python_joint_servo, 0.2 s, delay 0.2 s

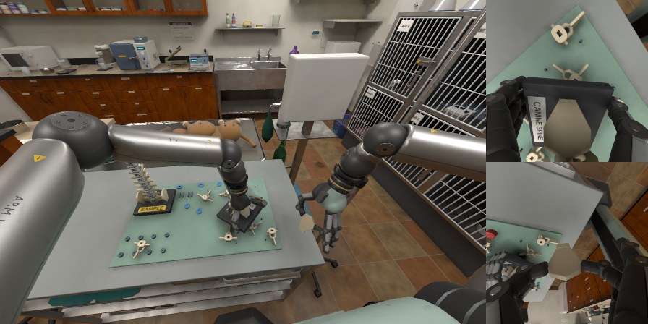R joints 121 77 -121 130 -72 27 -52, 349 -268 149, -17 40 -90, -95 -30 4, 40, tips 0 -33 130, 23 78 145, 0 25 131, -23 83 143. L joints 102 3 -113 93 -56 16 136, 456 -93 65, -11 -18 -98, -69 73 -5, 114, tips 0 66 146, 23 -65 146, 0 -65 147, -23 -65 147. Torso joints 782. Base. Camera 139 -18 636, 73 -13 -67, -18 -98 0
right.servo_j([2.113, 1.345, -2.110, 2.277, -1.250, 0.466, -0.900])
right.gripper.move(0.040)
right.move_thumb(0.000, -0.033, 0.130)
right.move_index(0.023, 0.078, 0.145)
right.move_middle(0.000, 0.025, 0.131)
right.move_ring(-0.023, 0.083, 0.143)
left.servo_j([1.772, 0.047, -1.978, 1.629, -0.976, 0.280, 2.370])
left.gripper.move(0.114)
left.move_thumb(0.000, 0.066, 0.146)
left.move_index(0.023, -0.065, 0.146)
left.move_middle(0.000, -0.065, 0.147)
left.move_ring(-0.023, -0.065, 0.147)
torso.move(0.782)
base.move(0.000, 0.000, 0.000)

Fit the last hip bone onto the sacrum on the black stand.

right.servo_j([2.114, 1.347, -2.110, 2.281, -1.250, 0.464, -0.897])
right.gripper.move(0.026)
right.move_thumb(0.000, -0.028, 0.128)
right.move_middle(0.000, 0.015, 0.127)
right.move_ring(-0.023, 0.088, 0.139)
left.servo_j([1.780, 0.082, -1.976, 1.688, -0.989, 0.280, 2.366])
left.gripper.move(0.099)
left.move_thumb(0.000, 0.031, 0.147)
left.move_index(0.023, -0.044, 0.149)
left.move_middle(0.000, -0.045, 0.150)
left.move_ring(-0.023, -0.044, 0.150)
